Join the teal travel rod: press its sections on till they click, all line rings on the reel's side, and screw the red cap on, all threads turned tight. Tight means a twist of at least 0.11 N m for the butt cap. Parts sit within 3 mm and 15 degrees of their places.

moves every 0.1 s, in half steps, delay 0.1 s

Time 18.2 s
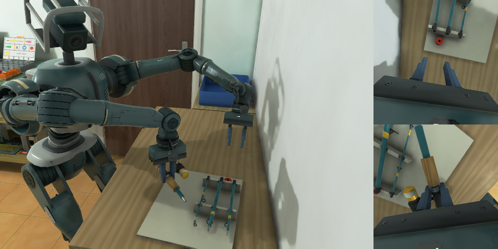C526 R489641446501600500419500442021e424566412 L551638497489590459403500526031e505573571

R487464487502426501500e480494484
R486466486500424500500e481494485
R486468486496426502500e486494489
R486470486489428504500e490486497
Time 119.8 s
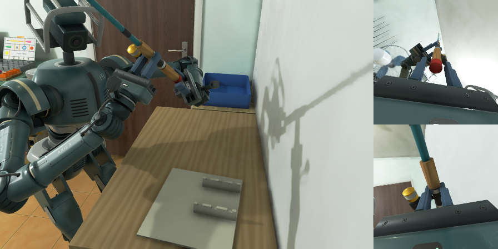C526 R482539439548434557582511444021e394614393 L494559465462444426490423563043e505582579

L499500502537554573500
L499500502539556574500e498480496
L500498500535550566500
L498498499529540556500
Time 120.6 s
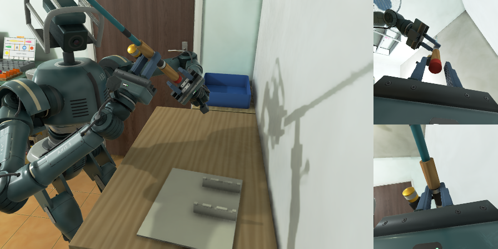C526 R482539439548434557582511444021e394614393 L494559465462444427563426524043e505577578

L499500502500500500480
hold
hold
hold
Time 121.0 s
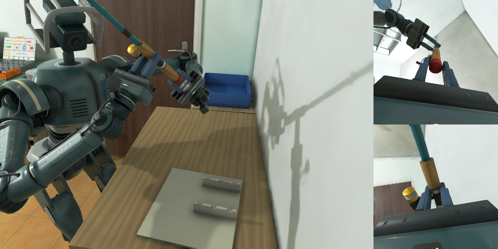C526 R482539439548433557582511444021e394614394 L493559465462444427563426524027e505577578

hold
hold
L502500501494492488494
L502500501484476469500e500500500
L500500500473462448500
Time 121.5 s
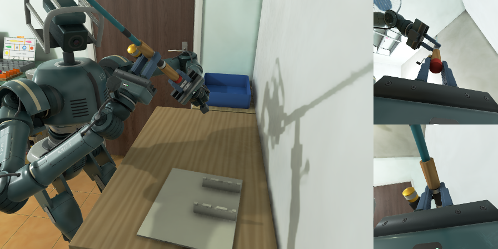C526 R483539439548433557582511444021e394614394 L494559465462444427553422533027e505577578

L500500500465450431500
L500500500461442421500
L499502502459440417500e501514506
L497502500459440417500
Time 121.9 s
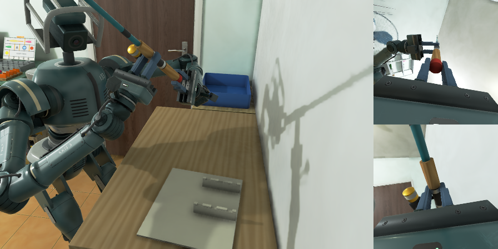C526 R483539439548433557582511444021e394615394 L494559465462443427487425565027e505582579

L498502499460440418500
L500502500466448430500
L502498501511516524500
R500498500
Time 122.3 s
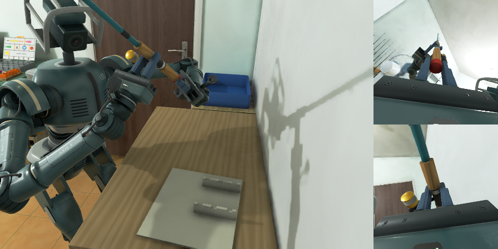C526 R482539439546433558583510445021e394614394 L494559465462443427442453567027e505585579

hold
hold
hold
L502500501491486483500e500500500
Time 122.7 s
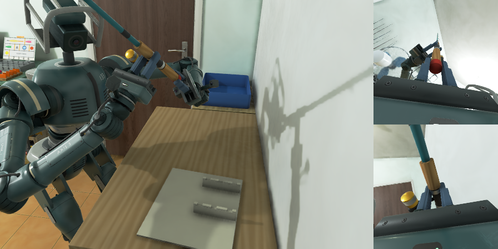C526 R482538439548433557582512444020e394614394 L493559465462443427463437568027e505584579

L500500500482472465500
L500500500478468460500
L500500500480470461500
L500500500482474465500
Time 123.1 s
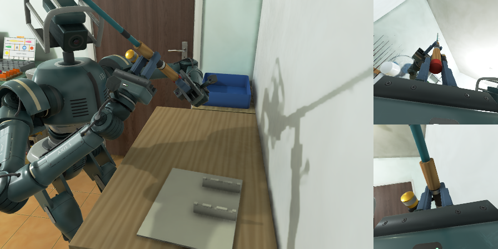C526 R482538439547433557582510444020e394614394 L493559465462443427438457566027e505586579

L500500500485476468500e500504500
L500502500490480474500
L500500500493484479500
L501500498496488489500
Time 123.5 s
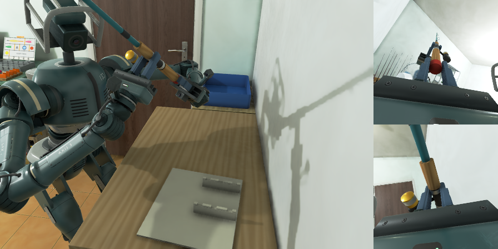C526 R482538439547433558583510445020e394614394 L493558465461442428422479559028e505587579

L503502500499494494500
hold
hold
hold
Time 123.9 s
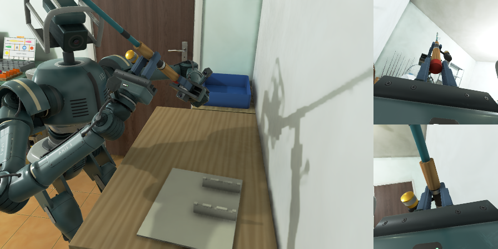C526 R482539439547433557583510444020e394615394 L493559465462443428421480558027e505588579

L500500500500496497523
hold
L500500500
hold
R502498501501500498500
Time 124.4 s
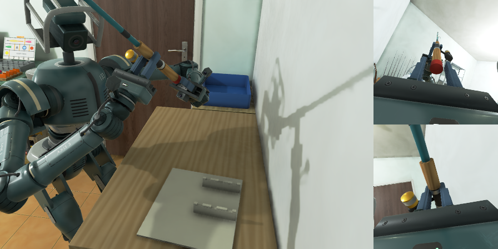C526 R482538439548434557582512444020e394614393 L493559465462443427420481557050e505588579

hold
L500502503
L504506508
L506510518
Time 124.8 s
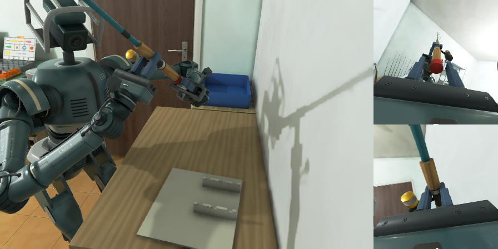C526 R482538439548433557582511444020e394615394 L494559465462443427420481556050e505588580

L506514531501500498500
R500500500497500500500 L504516544504500498500
R502504501496500502500 L498514557505500497500
R505512507492502507500 L491510569506500492500
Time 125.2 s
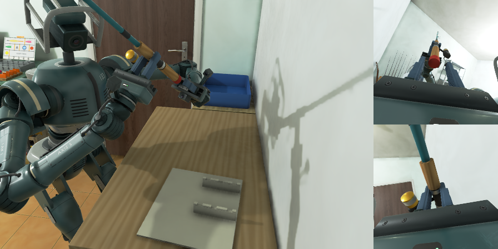C526 R483539439548434558582511444020e394614393 L495562475462445426419481556050e502588589

R509520512486504512500 L482504580509500489500
R513532516478506515500 L475498587510498487500
R516544518470508522500 L469494590511498486500
R519554518465508526500 L468492592513498487500
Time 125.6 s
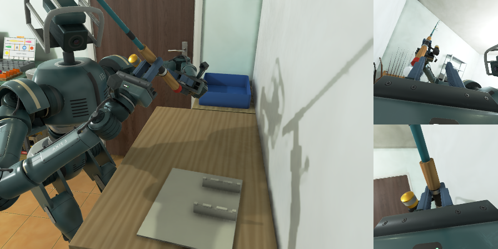C526 R485546442557451566579511439020e388605389 L489563493458455421417484553050e492586608

R523560516460508527500 L467490594513498487500
R524564514458510528500 L468490592511500486500
R526568513456510529500 L468492592511500486500
R524570511458510528500 L468492592513500487500
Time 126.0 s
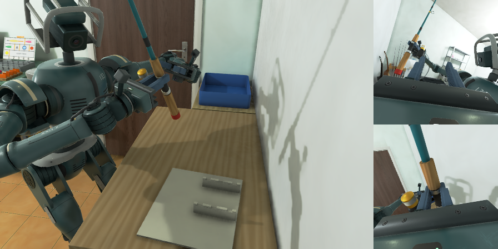C526 R490558445568482571573507432020e383588387 L483561511456465418415488551050e474589626

R524570509456510527500 L468490595513498487500e410536549
R523572506456510527500 L467490594512498484500
R525574504457512525500e511418519 L467492594511500486500
R523578503456510524500e519418525 L468492592513500487500
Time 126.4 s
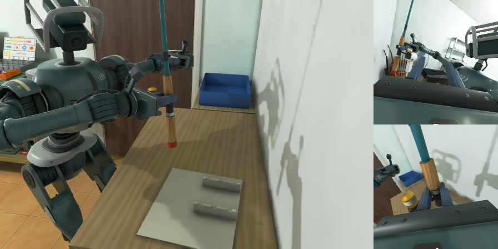C526 R496577447573524564567496426020e384571389 L475560534454480414413492548050e454597635

R522578502454508522500e529424531 L470490593513500487500
R521578499454506522500e537428537 L470490593511500486500
R518580499454502522500e545438540 L471492589510500487500
R515582497457496522500e551450542 L475492577509500489500
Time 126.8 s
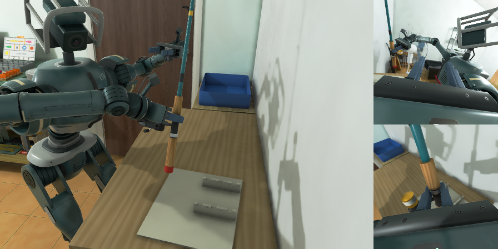C526 R500595447567557547566481427020e392556397 L468558554454492411411496546050e441603637

R514582496459492523500e556462545 L479492562507500491500
R512582497457488525500 L484494546506502492500
R508582499457484525500 L489496530504502495500
R507582498460482525500 L494498513
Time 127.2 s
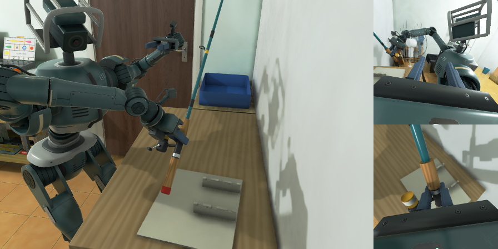C526 R503611447554578532575474439020e406549407 L465558564454499411411499546050e436604638

R504584495460482527500 L498498506
R504584495460484527500
R502586494459484526500e570520553 L500500500
R501588493460486525500e569538545
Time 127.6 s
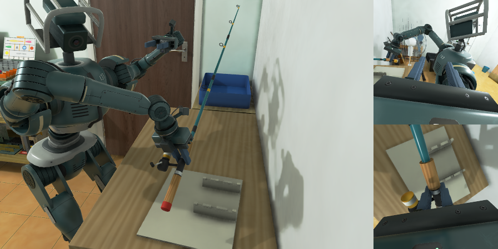C526 R504633446530595507589475461020e421552418 L464557565454499411411499546050e436604638

R498586493461488523500e563548540
R497582495467488522500e557558535
R495578496474490523500e549566528
R497570498483494522500e541570522
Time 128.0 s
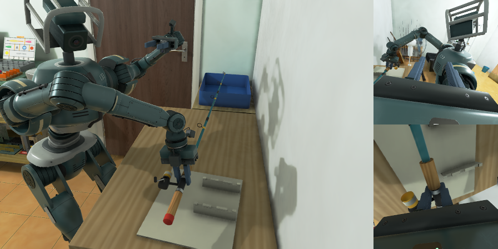C526 R504650445515598486595482474020e434565426 L464558565454499411411499546050e436604638

R497564498491496521500e532566520
R496556499496498518500
R497546500500498513500
R499534502500500510500
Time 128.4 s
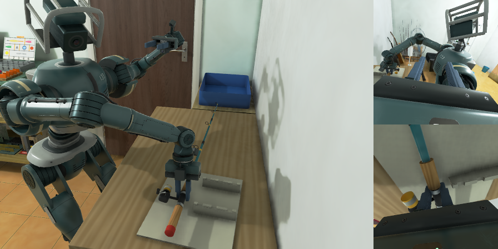C526 R503664444501598480597495477020e440577430 L464557565454499411411499546050e436604638

R499524502501500506500
R499516502500500503500e501524496
R500508500e501522493
hold
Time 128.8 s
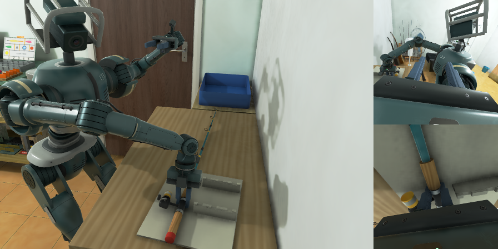C526 R502669445497598480597499477020e441583431 L464557565454499411411499546050e436604638

hold
R500500500
R500504500500500500517
hold
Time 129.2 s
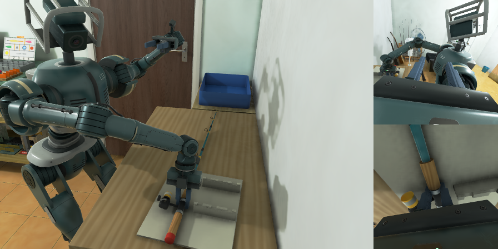C526 R502669444497598480597499477021e441583431 L464557565454499411411499546050e436604638

hold
hold
hold
R494498501
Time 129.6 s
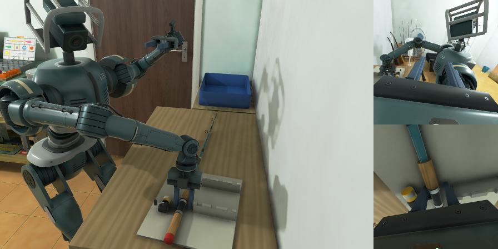C526 R503669444497598480597498477037e441583431 L464557565454499411411499546050e436604638

R494488501
R500472500
R499462502
R492450504
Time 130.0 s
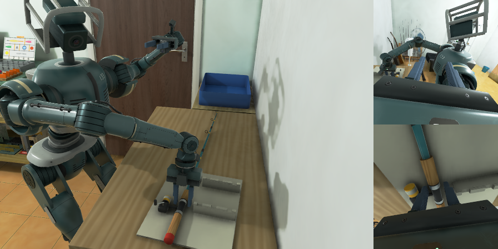C526 R502664444497598480597499477037e440580430 L464557565454499411411499546050e436604638

R488438506
R485428509
R481426511
R480426512
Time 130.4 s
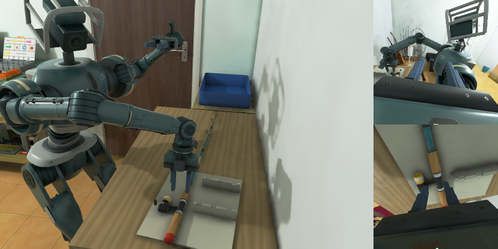C526 R499647447497598480597498477037e436570427 L464557565454499411411499546050e436604638

R481432511
R485450509
R491468505499500502500
R496484502
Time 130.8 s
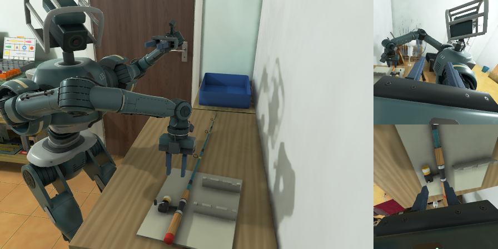C526 R496638448497598480597499477037e433563426 L464557565454499411411499546050e436604638

R499496502
hold
hold
hold
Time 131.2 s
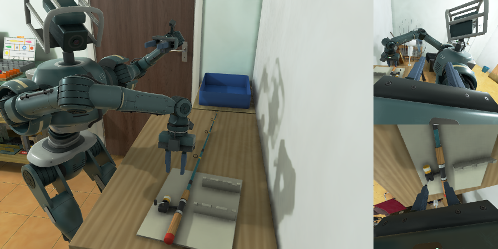C526 R496637448496598480597499477037e433562426 L464557565454499411411499546050e436604638

hold
hold
hold
hold
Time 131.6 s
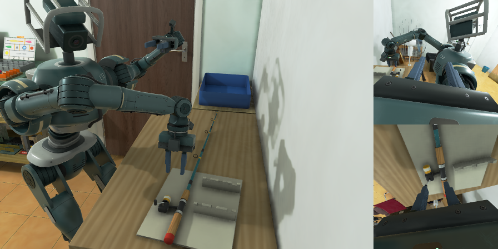C526 R496637448496598480597499477037e433562426 L464557565454499411411499546050e436604638

done
